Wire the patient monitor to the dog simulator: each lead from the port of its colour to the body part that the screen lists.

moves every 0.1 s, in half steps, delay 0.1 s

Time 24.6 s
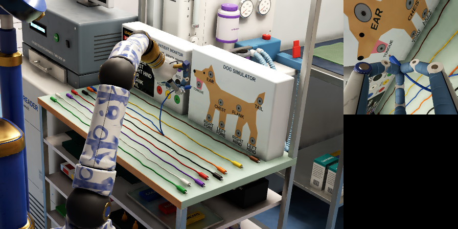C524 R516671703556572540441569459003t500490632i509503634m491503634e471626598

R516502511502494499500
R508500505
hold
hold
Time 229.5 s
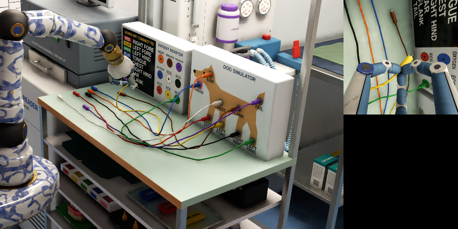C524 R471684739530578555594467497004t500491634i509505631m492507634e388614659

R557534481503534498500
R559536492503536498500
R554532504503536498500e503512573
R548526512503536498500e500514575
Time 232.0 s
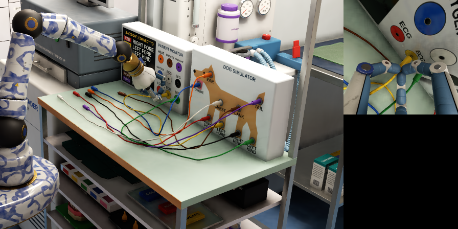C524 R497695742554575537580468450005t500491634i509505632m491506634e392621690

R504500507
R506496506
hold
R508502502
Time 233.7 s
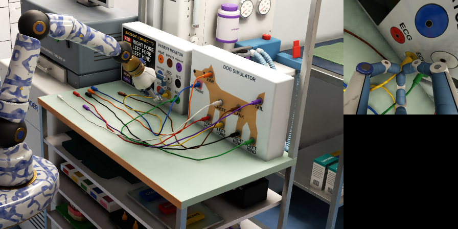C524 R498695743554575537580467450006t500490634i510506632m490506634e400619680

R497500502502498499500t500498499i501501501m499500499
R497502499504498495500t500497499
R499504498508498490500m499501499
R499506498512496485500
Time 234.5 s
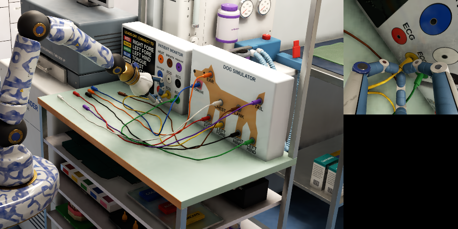C524 R498696743563561548576461449009t500487633i511507633m489506632e401617673

R497500502504498495500
hold
hold
Rt500501500i499499500m500499500
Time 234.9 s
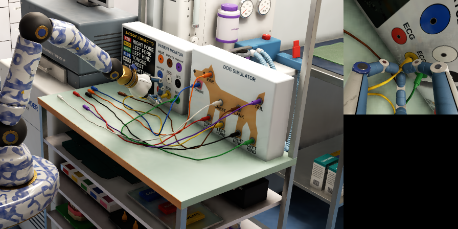C524 R497696743565557550575459449009t500487633i511506633m489507632e403617669

Rt500505500i495497500m504497500
Ri499500500
Rt500505500m502499500
Rt500502498i496498497m504498497
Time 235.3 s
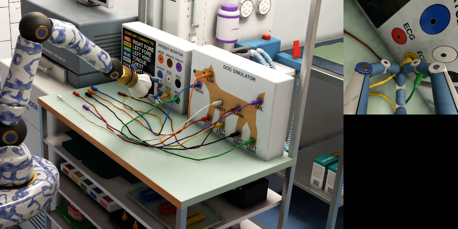C524 R497696743565558550575459449006t500490634i509505633m490506634e403617669

Rt500506495i490494494m509495493
Rt500508494i488493492m511493491
hold
Ri493496495
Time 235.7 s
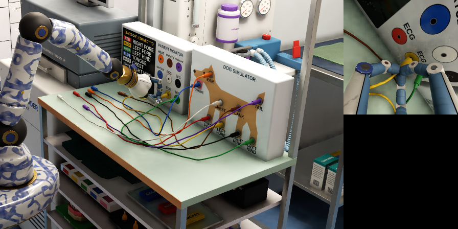C524 R497696743565558550575459449002t500490633i505503630m491506633e403617669

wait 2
R503498501
R506498501
R509498504t500509494i492495494m512492491
R512498504t500510493i491495493m513492490
R514498508t500511492i490494492m515491488
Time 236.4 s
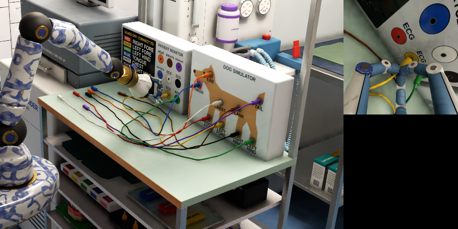C524 R497696743565558550576459449001t500490633i504503630m491505633e403617669

R515498509
R516498511
R519498512
R520500513
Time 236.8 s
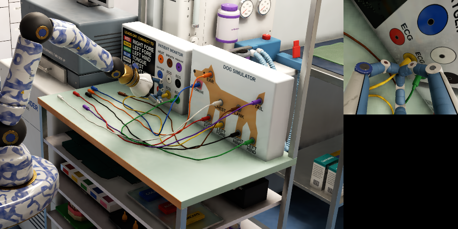C524 R498696744565558550576459449001t500489633i503502629m490504632e404618670

R524500516
hold
Rt500511494i494497496m513495493
Rt500508496i497499499m510497496
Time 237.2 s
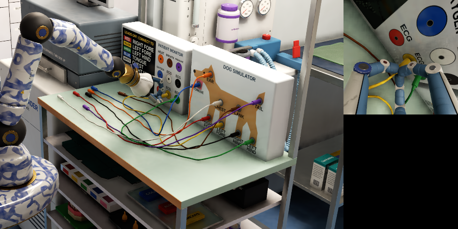C524 R498696744564558550576459449002t500488633i503501629m489503631e404618670

Rt500506497i499501501m507499498
R520502513i500501501
R509502506t500505498i502502502m506500499
R500502500t500502499i505504503m503501501
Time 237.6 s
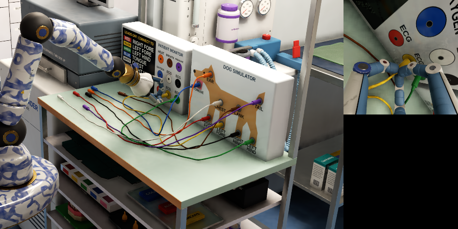C524 R498695744565558550576459449002t500488633i503501629m489503631e404618670

R494508499t500500499i507504503m501503501
R493512500i501500503m500502501
Ri498499502
Rt500500501i498498502
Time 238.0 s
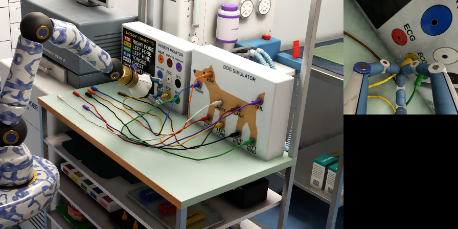C524 R497697744565557550575459449005t500488632i506504631m490506632e404617669

R500502500i497498501
Ri501500501
Rt500504498i496497497m506497497
Rt500508494i491495492m511494492
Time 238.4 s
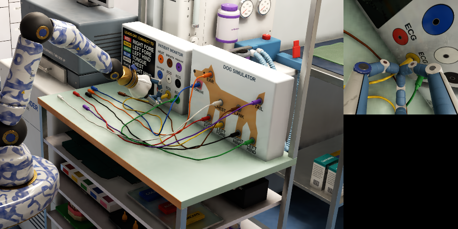C524 R497697744565558550575459449004t500488633i504503632m489506633e404617669

Rt500510493i487493489m514492489
Ri489494490
hold
Rm513491490
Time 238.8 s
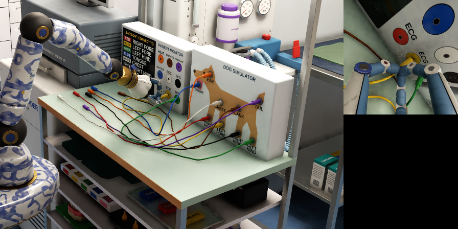C524 R497697744565558550575459449001t500489632i502502631m491506632e404617669

hold
hold
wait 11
R506496501
R510494501
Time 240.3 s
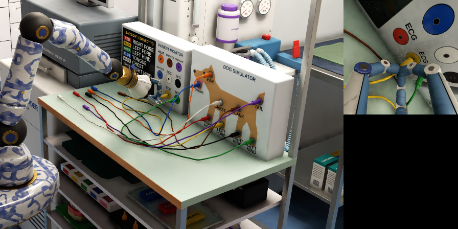C524 R497697744565558550576459449000t500489632i502501631m491506632e404617669

R515490502
R517492504
R516494507
R514500508i491495492m511492492
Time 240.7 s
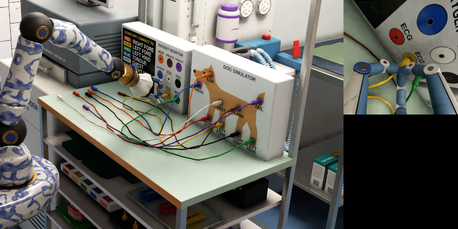C524 R499695744565558550576459449000t500489632i501500630m492506631e404618669

R517502508t500508496i492496493m510493493
R511502507t500503502i502501503m502497502
R505500504i498499502
R504500502t500504501m503497501
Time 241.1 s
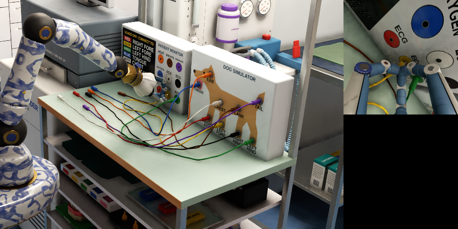C524 R501695745565558550576459449000t500490632i502501631m492506632e406618671

Rt500507499m506496499
Rt500508498m507496498
Rt500508497m508495497
Rt500505496m505497496
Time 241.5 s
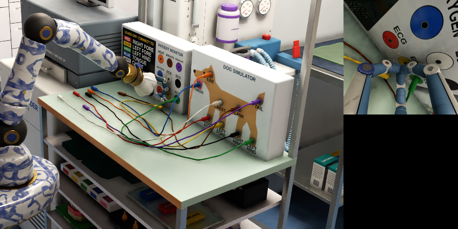C524 R502695745565558550576459449000t500491636i503502635m492505636e406618671

Rt500509493i491494492m511493491
Rt500504496i500499497m505497496
Ri499499497m505497496
Ri499499497
Rm505497496
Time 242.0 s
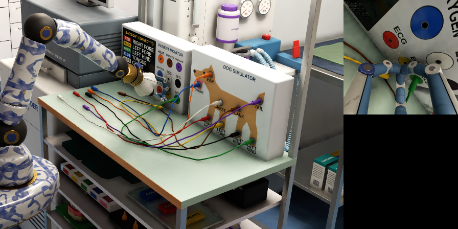C524 R502695745565558550576459449000t500492635i505504634m492504635e406618671

Rt500504497i497497497m505497496
Rm505497496
Rt500504497i497497497
Rm505497496
hold
Rt500499498i502500499m500499497
Rt500491498i509504499m493503498
Rt500487499i513506499m489506498
Ri511506500
Rt500494500
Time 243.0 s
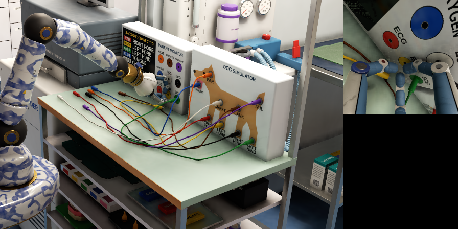C524 R502695745565558550576459449015t500483633i512507631m486507632e406618671

Rt500499500m497503501
Ri504502502
Ri505502503m500502501
Rm501501500
R502500499t500501500
R494498494498500501500i505502503m502500500
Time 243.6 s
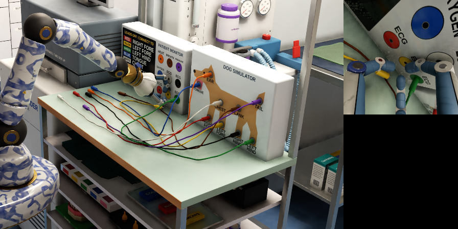C524 R501695745565557550575459449023t500480633i515509631m482511633e406618671

R485498488498500504500m501499500
R480498484498500504500i501501502
R479498482498500504500i498499499
R479498485496500505500
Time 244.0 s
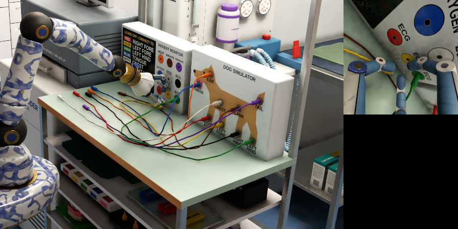C524 R499695743564559549576460449024t500481633i519511634m484510633e403617670

R482500486
R490500492
hold
hold
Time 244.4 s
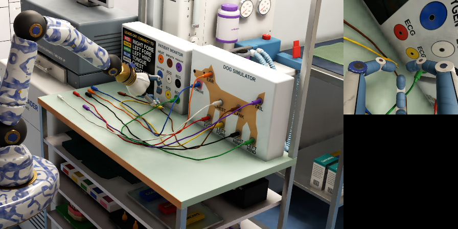C524 R495695740563561548577460450023t500481633i517510633m484510633e399616669

R490496492
R477490482
R462482469
R450478461
